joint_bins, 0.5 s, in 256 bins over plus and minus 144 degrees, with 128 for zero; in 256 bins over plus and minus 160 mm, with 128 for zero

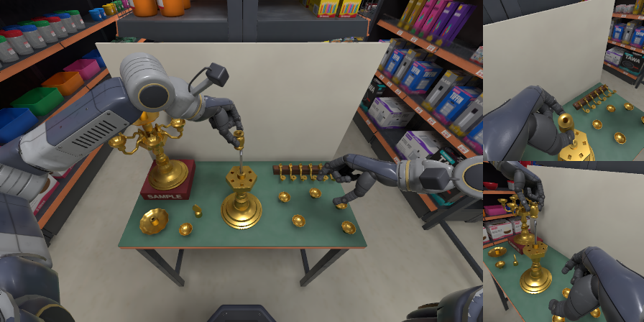R joints 96 80 -83 118 117 -55 -2, 383 -214 290, -6 53 -85, 90 39 18, 32, tips 15 14 125, 15 79 125, 6 43 75, -10 40 66, -21 39 60. L joints 37 89 -66 102 80 -71 59, 486 7 363, -13 -45 -88, -96 27 0, 12, tips 15 -28 124, 15 -65 125, 7 -45 62, -10 -43 56, -22 -42 51. Torso joints 594. Base. Head 0 47. Camera 113 -2 675, 68 0 -73, 0 -100 0

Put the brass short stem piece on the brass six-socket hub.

128 128 128 128 128 128 128 86 128 128 128 128 128 128 128 128 128 128 128 128 128 128 128 127 126 126 128 126 129 129 0 128 128 128 128 128 128 128 128 128 128 128 128 128 128 128 128 128 128 128 128 128
